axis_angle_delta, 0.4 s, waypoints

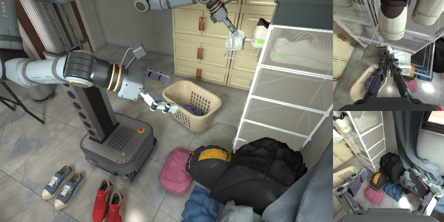R 616 -238 1019, 68 53 -50, 59 -81 -5, 106. L 654 395 944, 63 20 -75, 30 -95 0, 5. Camera 801 -596 1348, -36 62 -70, 89 45 -7

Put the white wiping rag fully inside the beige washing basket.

right position: 0.0 0.0 0.0; rotation: -0.72 -0.56 -0.40 0.1
left position: -7.2 7.9 1.4; rotation: 0.17 0.02 0.99 7.4; gripper: 0.0
